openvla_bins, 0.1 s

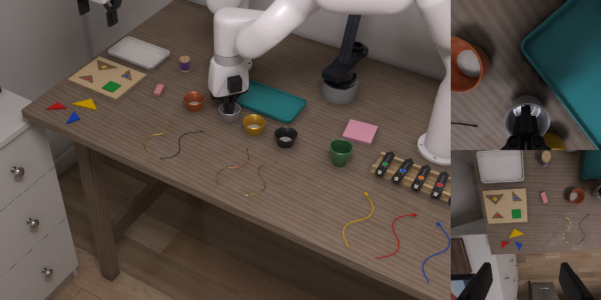R -319 -341 1632, 0 75 67, 82 38 -43, 89. L 10 -120 1743, 0 75 66, 94 -22 25, 0. Camera 1110, 0 -75 -67

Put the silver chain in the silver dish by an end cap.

128 128 128 128 128 128 255 128 128 128 128 128 128 0
